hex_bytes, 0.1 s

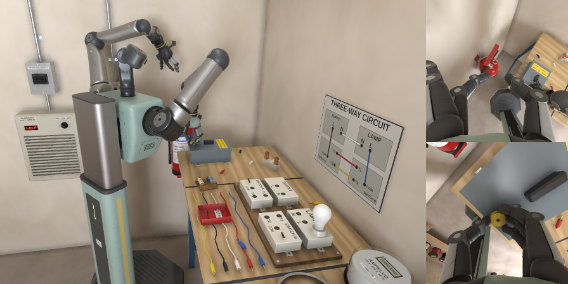R -98 617 1510, 2 100 -1, 92 -2 -38, 23, tips 0 -19 144, 23 13 146, 0 22 147, -23 15 145. L -217 264 1742, 42 84 36, 66 -1 -75, 27, tips 0 24 145, 23 -102 130, 0 -21 146, -23 -102 130. Base. Camera 721, 1 38 93, 100 -2 0

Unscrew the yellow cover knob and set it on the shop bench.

7FB8007FE7F9808533EF9800800800800800800800800800800800800800800800800800800C78800800800800800800800800800800800800800800800
